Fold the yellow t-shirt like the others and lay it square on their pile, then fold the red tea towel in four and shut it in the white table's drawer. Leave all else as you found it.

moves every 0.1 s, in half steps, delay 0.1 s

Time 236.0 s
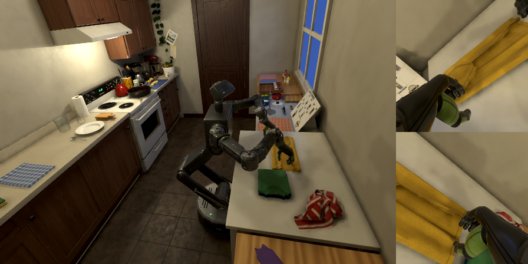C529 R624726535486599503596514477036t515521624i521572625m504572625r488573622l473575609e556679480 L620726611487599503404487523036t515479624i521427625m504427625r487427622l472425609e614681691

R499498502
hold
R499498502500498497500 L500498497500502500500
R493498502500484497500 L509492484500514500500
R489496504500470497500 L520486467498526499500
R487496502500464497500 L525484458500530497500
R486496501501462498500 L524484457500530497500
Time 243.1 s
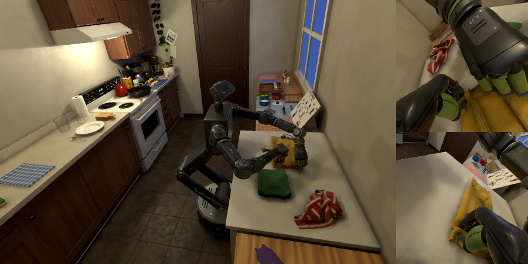C529 R614739541500600501527500596004t516542621i521560624m504562624r488561622l472562609e546689476 L645738532500600500518500598004t516457621i521438624m504438623r488439622l472437609e613689619

R501498508m500498500 L501500508
R502498507 L499500510t500495498i499506499r500502500
R500500506t501507498i499495499m500498500l500499500 L499500510t500494498i499507499m500503500r500502500l500502500
R500500506r500499500 L499500510
Ri499494498m500497499l500499500 Lt500494498i500507498
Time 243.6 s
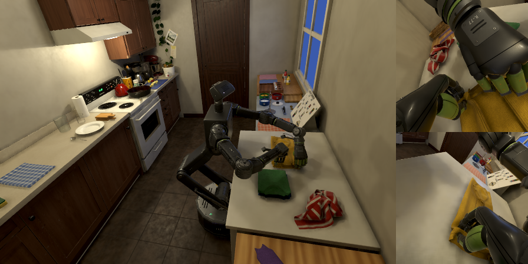C529 R614739543500600501527500596003t516542621i521559624m504561624r488558622l472560609e547689477 L645738533500600500518500598002t516456621i521439625m504439624r488441622l473439609e614689621

R499498504t501508497r500498500l500498500 Li500508497m500503499r500502500l500502500
Ri500493498 Lt500493497
Li500507498
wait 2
R499490502t501509497m500497499 L499492504
R499480504497500500500 L500482506499500502500
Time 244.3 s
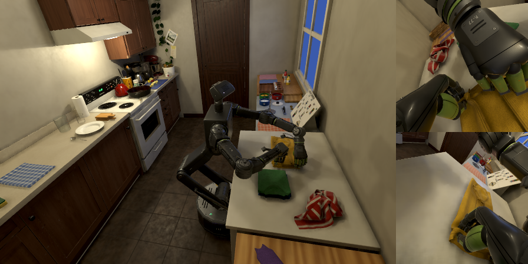C529 R614739543500600501527500596003t516542622i521559625m504560624r488557622l472558609e548689477 L645738534500600500518500598001t516456621i521440625m504441624r488444622l473442609e614689621

R499474504 L500474506497500500500e505484507
R499470507497500500500r500499500 L499470507497500500500e507476511
R499468507t501509497i500493498l500499500 L499466507497500500500e506476508
R499468510 L499466507497500500500m501503500e505478510
R501466511499500502500 L501466511497500500500
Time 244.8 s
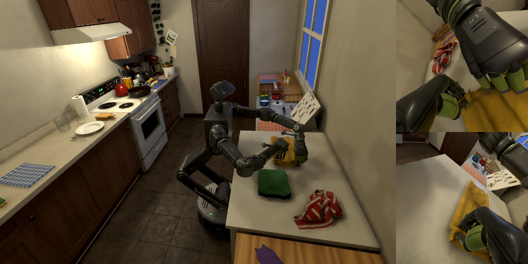C529 R614732544500600499527501596002t516542622i521559625m504559624r488556622l472558609e549686477 L646731535499600498518503598001t516456621i521440625m504441624r488444622l473442609e616685624

R502464513497500500500i499492497m500496499r500499500 L501464514496500502500i499507498m500503499
R503462515497500500500t501510496 L501462517496500502500t500492498r500501500l500501500
R503462521497500500500 L502462520494500500500i500508498
R505460522496500502500 L503460521m500503499
R503460524e522478511 L505460525496500502500t501491497i500509497m501504499r500501500l500501500
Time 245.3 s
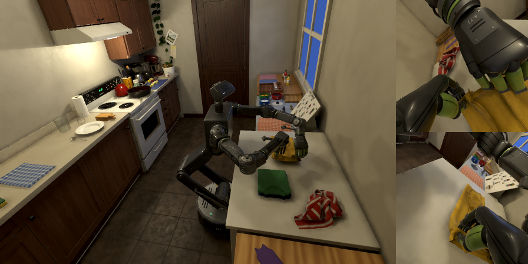C529 R615722548499600496527504596002t516542622i520559625m504559624r488555622l472557609e553683478 L647722539499600494518507598000t516456622i521440625m504441625r488445622l472443609e618681630

R505460528497500500500e524476512 L505462528496500502500l500501500
R508462531497500500500e530476515 L505462531494500500500r500502500
R507464535 L506462536t500490496l500501500
R507460538497500500500 L507460538496500502500i499510497m500505498
R509460539496500502500 L507462541494500500500
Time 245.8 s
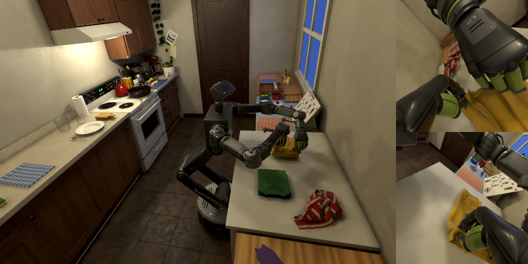C529 R617712555498600494527506596002t516542622i520559625m504559624r488555622l472557609e560677482 L649712546498599490518510598000t517456622i521440625m504442625r488446622l472444609e621678638

R509466542 L509466545494500500500
R509468547497500500500 L511468549496500502500
R511468549497500500500 L511470549496500502500l500501500
R511472552497500500500 L510472550496500502500
R511476554497500500500 L510474553494500500500
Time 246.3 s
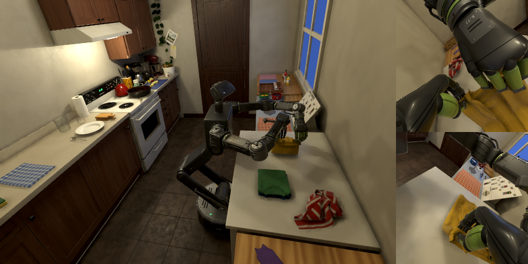C529 R620704567497600491527510596002t516542622i520559625m504559624r488555622l472557609e569671490 L652703558497599485518515597000t516456622i520440626m504442625r488447622l472445609e622676649

R513478556496500502500 L513478556494500500500
R514480557496500502500e536474547 L513482559496500502500
R513484559496500499500 L512486557496502502500
R512488557 L512488557494502500500
R513492556497500500500 L512492557494500500500
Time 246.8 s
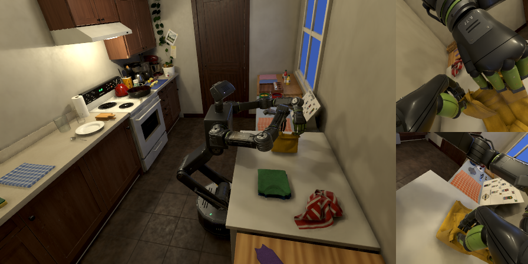C529 R624699582497599487527514595002t516542622i520559625m504559624r488555622l472557609e579665502 L655698573496598480518520596000t516456622i520440626m504442625r488447622l472445609e622677662

R514496557 L512496557496500502500
R514500557497500500500 L512500557496500502500e492510540
R513502556497500500500 L513504556494500500500e492506540
R510506553497500500500 L511508554494500500500
R509508547497500500500 L509510547496500502500
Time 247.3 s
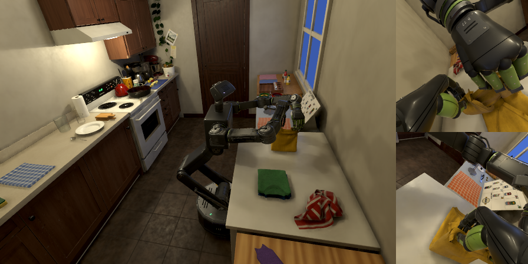C529 R628699598495599484526516595002t516542622i520559625m504559624r488555622l472557609e587663516 L659699588496597475518525595000t516456622i520440626m504442625r488447622l472445609e620680674

R505506528 L505504528
R501500508 L501500508
hold
hold
hold
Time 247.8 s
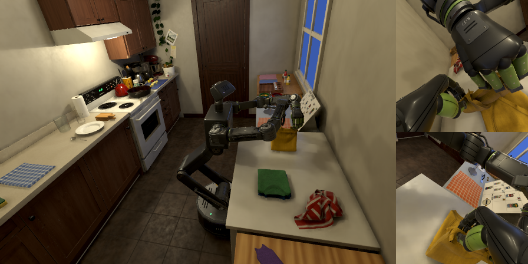C529 R629700603495598483526517595002t516542622i520559625m504559624r488555622l472557609e590663522 L661700594495596474518527595000t516456622i520440626m504442625r488447622l472445609e619682678

hold
hold
L497498497
hold
hold
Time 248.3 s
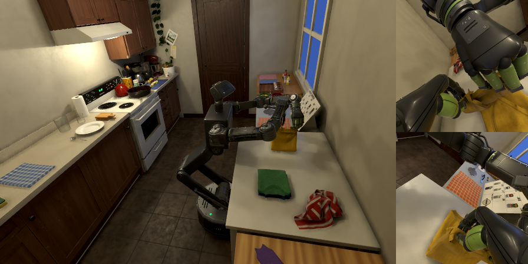C529 R629700603495598483526517595002t516542622i520559625m504559624r488555622l472557609e590663522 L661700594495596474518527595000t516456622i520440626m504442625r488447622l472445609e619682678

hold
R503506518497500500500 L503506518497500500500
R509516539 L507514538494500500500
R509522547497500500500e514500546 L509520547494500500500
R508522543497500500500 L509522545496500502500
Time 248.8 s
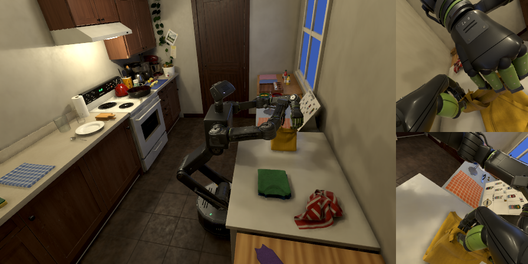C529 R631703608495598482526519595002t516542622i520559625m504559624r488555622l472557609e592663527 L662702599495596471518529594000t516456622i520440626m504442625r488447622l472445609e618684681

R507522538497500500500 L507524538496500502500
R508526533497500500500 L506526534496500502500
R507528529497500500500 L505528531496500499500
R505530528497500500500 L505530528496500499500
R505532525497500500500 L503530524496500502500
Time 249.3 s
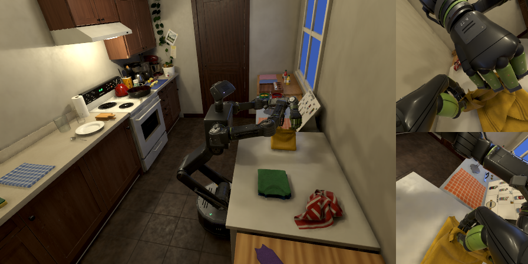C529 R633710618494597479526522594002t516542622i520559625m504559624r488555622l472557609e594665538 L665710609494594467518533593000t516456622i520440626m504442625r488447622l472445609e615689687

R505530522 L503530524496500502500
R503530518497500500500 L502530520497500500500
R501530517 L501530514497500500500e494510508
R500530513 L501530511497500500500
R499530510498500499500 L501528511497500500500
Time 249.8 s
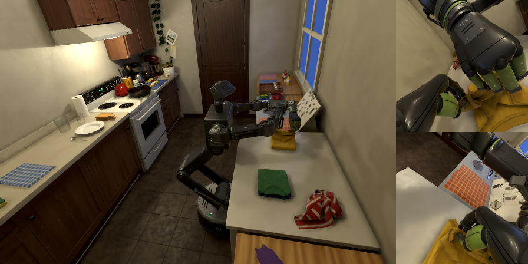C529 R635719624493597476526525593002t516542622i520559625m504559624r488555622l472557609e596669546 L666719615493593464517536592000t516456622i520440626m504442625r488447622l472445609e613693690

R500530506497500500500 L501528508496500502500
R500528506 L499528507
R499526504 L499526504497500500500
R499524502498500499500e502508513 L497524503
R499522502497502500500e500502513 L497522500497500500500
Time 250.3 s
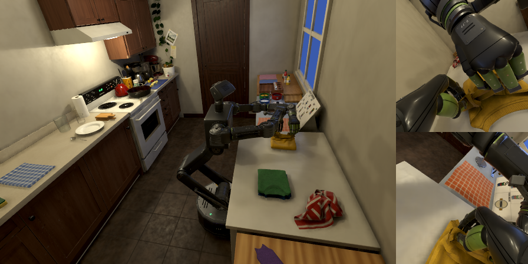C529 R635728626493597475526526593002t516542622i520559625m504559624r488555622l472557609e596674549 L667727617492592461517540590000t516456622i520440626m504442625r488447622l472445609e612697690

R497518500e499508507 L497518500
R497510500e500508506 L497510500
Re502504507 L498500499498500499500
R497498497 L497498497
hold
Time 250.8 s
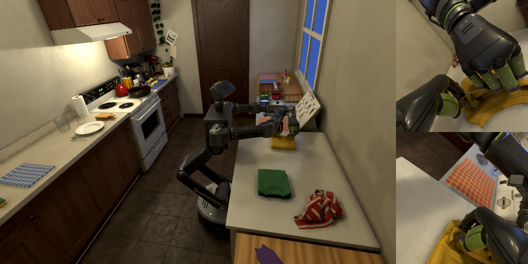C529 R635731627492596474526527593002t516542622i520559625m504559624r488555622l472557609e596675550 L667731617492591460517541590000t516456622i520440626m504442625r488447622l472445609e611699690

hold
R499498502501500498500 L499496502506500500500t500491497i500509497
R499498504504500498500t501510496 L499498504510500498500t500493497i500508497m500504498
R499500504507500498500t500506498i500494499m501498500r500501500l500501500 L499498504511500496500t500496499i500507498m500503499r500499500l500498500
R500500506507500498500t500497501i500499500m500501501r500504500l500504500 L499498504511500496500t499505501i500502499m500499500r500494500l500494500
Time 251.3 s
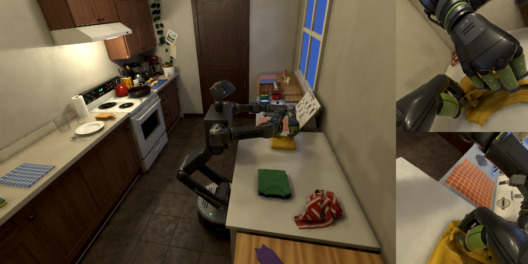C529 R635731627493597476526525593002t516542622i520559625m504559624r488555622l472557609e596676550 L667731618493593464517537591000t516457622i521440626m504442625r488447622l472445609e611699690

R500498506507500498500t499491502i501502501m500502501r500506500l500506500 L499498504511500499500t499510502i500499500m500497500r500492500l500494500
R498498506507500498500t499488502i500505500m500505500r500508500l500507500 L500498506511500499500t499513502i500496500m500494500r500492500l500491500
R499498504505500497500t499489501l500506500 L499498504510500498500t499511501i500494500r500494500
R499500504505500497500i500505500m500505500r500505500l500505500 L499498504511500496500i500495500m500495500r500495500l500494500
R499500504507500498500t500497500r500503500l501504500 L499498504513500498500m500497500r500496500l500496500
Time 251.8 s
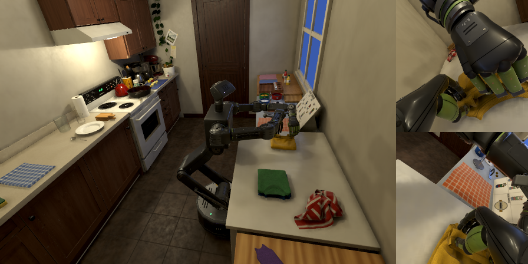C529 R636732629495598481527519594018t515530624i521563625m504563625r488564622l472565609e596677548 L667732620495596473518527595018t515470624i521437625m504437625r488437622l472435609e612696690

R500500506507500498500t501497500i500504500m500504500r500504500l501504500 L499498504511500499500t500504500i500496500m500496500r500495500l500495500
R500498506506500500500i500503500 L499498504510500498500t500503500
R498498506506500500500t500495500i500505500m500504500r500505500l500504500 L500498506511500496500t500505500i500495500m500495500r500495500l500495500
R498498506505500497500i500503500m500503500 L499498507511500496500t500503500
R500500506505500497500t500495500i500504500m500505500r500505500l500505500 L499498504511500499500t500505500i500496500m500495500r500496500l500496500
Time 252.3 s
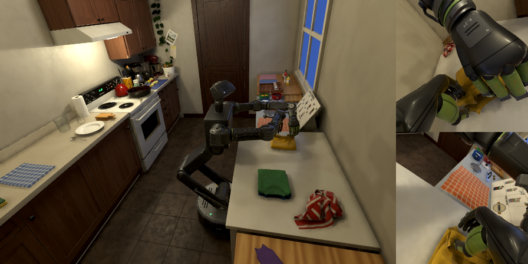C529 R636732632496599487527513595029t515525624i521569625m504569625r488569622l473571609e596679547 L668732622497599483518517597029t515475624i521431625m504431625r487430622l472428609e613694690

R500500506507500498500i500503500 L499498504511500499500t500503500i500497500r500497500
R499500507507500498500m500502500 L499498504511500496500
R499498510507500498500 L499500510513500498500
R501498514508500497500 L501500514515500497500
R503498515508500497500 L503500515514500496500
